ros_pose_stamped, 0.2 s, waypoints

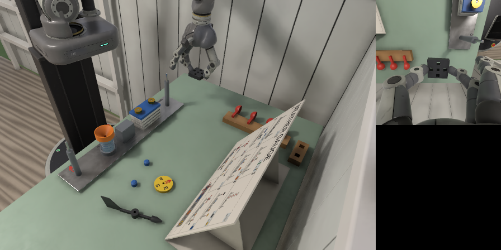R 507 278 177, 1 1 -100, -98 -19 -1, 45, tips 0 -36 175, 30 95 176, 0 32 177, -30 95 177. Base. Camera 1083 -321 665, -53 51 -68, 67 74 4
pose: {position: {x: 0.5073, y: 0.2782, z: 0.1768}, orientation: {x: -0.770, y: 0.638, z: -0.002, w: 0.006}}
gripper: {position: 0.0450}
thumb: {thumb_x: 0.0000, thumb_y: -0.0360, thumb_z: 0.1750}
index: {index_x: 0.0303, index_y: 0.0953, index_z: 0.1764}
middle: {middle_x: 0.0000, middle_y: 0.0323, middle_z: 0.1772}
ring: {ring_x: -0.0303, ring_y: 0.0947, ring_z: 0.1766}
base: {forward: 0.0000, left: 0.0000, turn_left: 0.000}

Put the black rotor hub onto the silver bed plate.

pose: {position: {x: 0.4693, y: 0.2344, z: 0.2007}, orientation: {x: -0.773, y: 0.634, z: 0.000, w: -0.002}}
gripper: {position: 0.0305}
thumb: {thumb_x: 0.0000, thumb_y: -0.0089, thumb_z: 0.1662}
index: {index_x: 0.0303, index_y: 0.0952, index_z: 0.1764}
middle: {middle_x: 0.0000, middle_y: -0.0061, middle_z: 0.1621}
ring: {ring_x: -0.0303, ring_y: 0.0943, ring_z: 0.1768}
base: {forward: 0.0001, left: 0.0000, turn_left: 0.000}
